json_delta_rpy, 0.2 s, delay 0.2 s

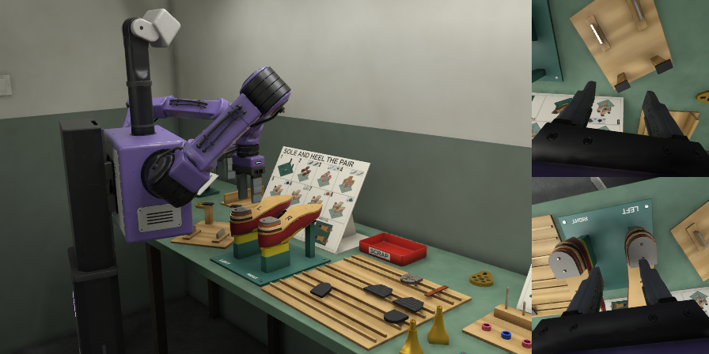R 334 -31 204, 0 0 -100, -27 96 0, 53. L 360 261 210, 0 0 -100, -14 99 0, 68. Base. Camera -201 -1442 621, 37 90 -23, 92 -39 -3

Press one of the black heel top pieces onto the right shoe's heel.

{"right": {"position": {"x": 15.5, "y": -44.0, "z": -2.0}, "rotation": {"roll": 0.3, "pitch": -0.1, "yaw": -0.6}}}
